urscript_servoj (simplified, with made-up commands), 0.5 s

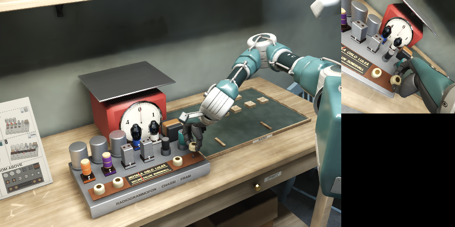R joints 90 56 -104 130 49 -99 120, 452 -203 118, -1 0 -100, 71 -71 -1, 24, tips 15 26 124, 24 64 125, 6 66 125, -10 43 56, -22 42 51. Torso joints 741. Base. Camera 234 736 779, 26 -83 -49, -96 -28 -3
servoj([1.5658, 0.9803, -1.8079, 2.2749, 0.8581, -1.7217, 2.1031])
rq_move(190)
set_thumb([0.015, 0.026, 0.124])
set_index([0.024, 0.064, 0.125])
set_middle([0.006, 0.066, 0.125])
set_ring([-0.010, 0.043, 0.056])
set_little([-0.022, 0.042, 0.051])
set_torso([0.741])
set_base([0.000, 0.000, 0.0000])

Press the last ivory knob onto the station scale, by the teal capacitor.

servoj([1.5563, 0.9709, -1.8086, 2.2661, 0.8503, -1.7160, 2.1084])
rq_move(230)
set_thumb([0.016, 0.037, 0.121])
set_index([0.023, 0.059, 0.124])
set_middle([0.006, 0.060, 0.123])
set_ring([-0.010, 0.044, 0.056])
set_little([-0.021, 0.041, 0.051])
set_base([0.000, 0.000, -0.0003])
